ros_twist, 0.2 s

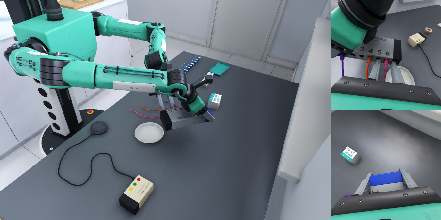R 877 -156 118, 49 43 -76, 66 -75 0, 70. L 737 -210 124, 54 -61 -59, -75 -66 -1, 27. Camera 967 -825 672, -28 71 -64, 92 39 3

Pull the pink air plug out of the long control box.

right_twist: {linear: {x: 0.000, y: 0.000, z: 0.000}, angular: {x: 0.00, y: 0.00, z: 0.00}}
right_gripper: {position: 0.060}
left_twist: {linear: {x: 0.002, y: 0.001, z: -0.002}, angular: {x: -0.01, y: -0.03, z: 0.00}}
left_gripper: {position: 0.004}
